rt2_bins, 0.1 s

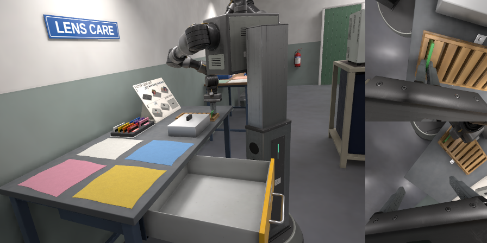R 463 -173 1125, 0 0 -100, 1 100 0, 110. L 342 -17 886, 0 0 -100, 82 58 0, 5. Base. Camera -895 945 1288, 83 -48 -28, -52 -85 -10

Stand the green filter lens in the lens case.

0 128 128 128 128 128 128 0 128 128 131 128 128 128 255 128 128 128
